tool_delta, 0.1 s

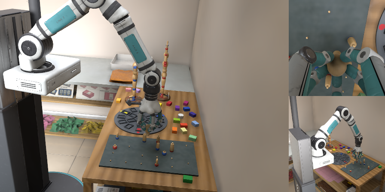R 62 672 1128, -1 100 0, 83 1 56, 27, tips 0 -22 147, 21 -6 146, 13 17 146, -13 18 146, -20 -7 146. Base. Camera 790, 3 41 91, 100 -6 0

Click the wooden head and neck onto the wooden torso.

R531514463500500500485t500509496i487504494m493491495r507490494l511504495 B500500500
